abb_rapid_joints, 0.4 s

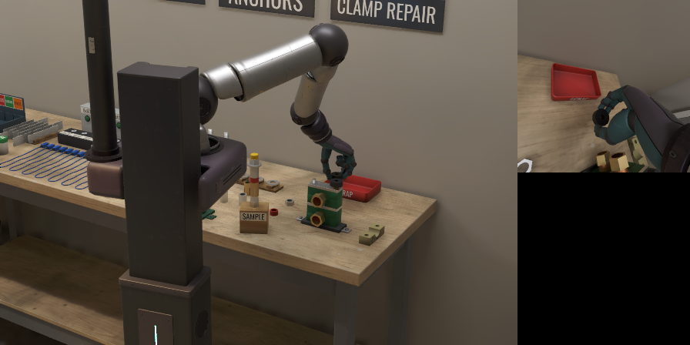R joints 45 74 44 88 63 -49 -69, 613 -197 105, 0 0 -100, 65 -76 0, 28, tips 15 26 124, 24 70 125, 6 69 125, -10 41 57, -22 41 52. Torso joints 844. Base. Camera -1503 -717 969, 88 31 -37, 34 -94 0
MoveAbsJ [45.0,74.5,44.2,88.2,63.0,-49.5,-68.8], vmax, fine, tool0;
g_MoveTo 28.1;
Set_thumb [14.8,26.2,123.8];
Set_index [24.1,69.5,125.4];
Set_middle [6.3,69.0,125.2];
Set_ring [-10.0,41.4,57.2];
Set_little [-21.7,40.8,51.9];
Set_torso [843.7];
Set_base [0.0,0.0,0.0];

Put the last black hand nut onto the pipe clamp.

MoveAbsJ [48.1,62.7,28.3,92.4,59.6,1.0,-105.2], vmax, fine, tool0;
g_MoveTo 11.9;
Set_thumb [16.8,47.2,117.8];
Set_index [22.1,57.3,122.5];
Set_middle [6.3,59.0,121.2];
Set_ring [-9.9,42.7,55.9];
Set_little [-21.4,40.8,51.6];
Set_base [0.1,0.0,0.0];
